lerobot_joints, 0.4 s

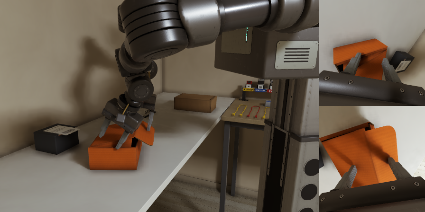R joints 94 9 -117 114 -68 -16 114, 447 -95 909, 16 -3 -99, -97 18 -17, 83. L joints 81 16 -105 105 -52 -36 52, 533 23 905, 42 -30 -86, 78 -36 51, 55. Torso joints 799. Base. Camera 494 782 1191, -15 -96 -23, -99 15 0
{"right_j1.pos": 93.7, "right_j2.pos": 8.5, "right_j3.pos": -117.0, "right_j4.pos": 113.6, "right_j5.pos": -68.1, "right_j6.pos": -15.7, "right_j7.pos": 113.9, "right_grip.pos": 75, "left_j1.pos": 81.2, "left_j2.pos": 16.3, "left_j3.pos": -105.4, "left_j4.pos": 104.8, "left_j5.pos": -52.2, "left_j6.pos": -35.9, "left_j7.pos": 52.0, "left_grip.pos": 50, "t1.pos": 799.5, "forward.pos": 0.0, "left.pos": 0.0, "turn_left.pos": 0.0}

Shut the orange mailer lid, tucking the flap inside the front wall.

{"right_j1.pos": 100.3, "right_j2.pos": 8.4, "right_j3.pos": -111.2, "right_j4.pos": 103.1, "right_j5.pos": -68.3, "right_j6.pos": 8.0, "right_j7.pos": 103.2, "right_grip.pos": 68, "left_j1.pos": 80.7, "left_j2.pos": 16.2, "left_j3.pos": -105.7, "left_j4.pos": 103.9, "left_j5.pos": -51.7, "left_j6.pos": -35.8, "left_j7.pos": 51.0, "left_grip.pos": 51, "t1.pos": 798.5, "forward.pos": 0.1, "left.pos": 0.0, "turn_left.pos": 0.0}
